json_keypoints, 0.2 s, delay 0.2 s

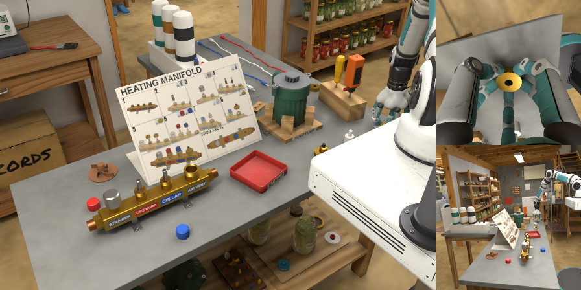R 441 -436 17, 0 0 -100, -38 92 0, 35, tips 0 -24 145, 24 -7 145, 16 21 145, -15 21 146, -23 -7 146. Base. Camera -231 634 783, 70 -41 -59, -53 -85 -4
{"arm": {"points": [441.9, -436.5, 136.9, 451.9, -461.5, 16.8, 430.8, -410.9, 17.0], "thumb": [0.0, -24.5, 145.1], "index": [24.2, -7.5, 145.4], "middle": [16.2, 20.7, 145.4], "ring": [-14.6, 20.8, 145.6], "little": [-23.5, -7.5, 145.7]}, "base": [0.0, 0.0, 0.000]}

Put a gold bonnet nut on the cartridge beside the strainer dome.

{"arm": {"points": [437.1, -430.5, 170.9, 449.3, -454.1, 52.2, 432.8, -417.8, 50.0], "thumb": [0.0, 1.6, 128.5], "index": [-11.8, 3.5, 120.4], "middle": [-7.3, -7.8, 120.2], "ring": [7.9, -11.0, 118.5], "little": [11.7, 3.5, 119.6]}}
